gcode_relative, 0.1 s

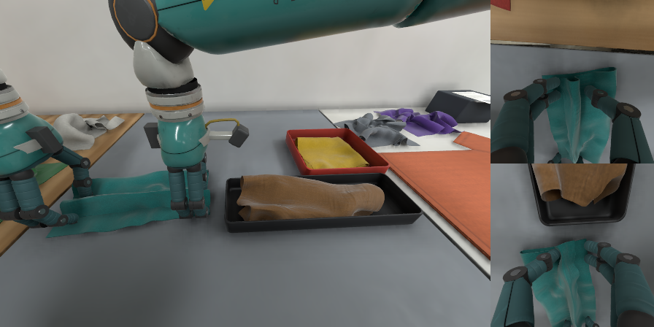R 396 79 20, -2 0 -100, -100 -5 2, 37, tips 0 -28 145, 12 26 146, -12 26 146. L 381 284 20, -1 -1 -100, 100 7 -1, 36, tips 0 27 145, 12 -26 146, -12 -26 146. Base. Head 0 38. Camera 194 0 249, 79 0 -62, 0 -100 0

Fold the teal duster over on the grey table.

T1 G91 G1 X-1.4 Y-0.1 Z-0.1 A0.0 B0.0 C0.0 S36.9
T2 G91 G1 X-1.2 Y0.1 Z0.0 A0.5 B-0.6 C0.0 S36.4
